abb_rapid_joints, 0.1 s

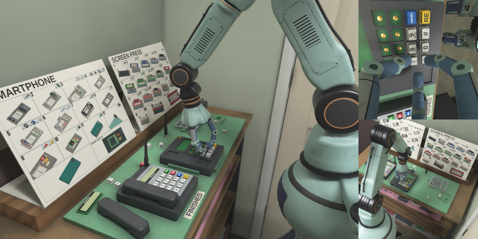R joints 2 21 120 -2 48 -144, 330 -18 73, -28 -3 -96, -78 58 22, 24, tips 0 -21 147, 17 9 146, -17 10 147. Torso joints 282. Base. Camera 159 755 526, 29 -86 -41, -95 -32 2
MoveAbsJ [1.5,21.1,120.0,-2.3,47.8,-144.4], vmax, fine, tool0;
g_MoveTo 24.0;
Set_thumb [0.0,-20.7,147.1];
Set_index [17.4,9.3,146.5];
Set_middle [-17.0,9.8,146.5];
Set_torso [282.3];
Set_base [0.0,0.0,0.0];

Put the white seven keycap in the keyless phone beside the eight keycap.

MoveAbsJ [5.6,20.3,121.1,4.6,47.5,-154.2], vmax, fine, tool0;
g_MoveTo 23.4;
Set_thumb [0.0,-20.7,146.9];
Set_index [17.2,9.4,146.2];
Set_middle [-16.6,9.5,147.0];
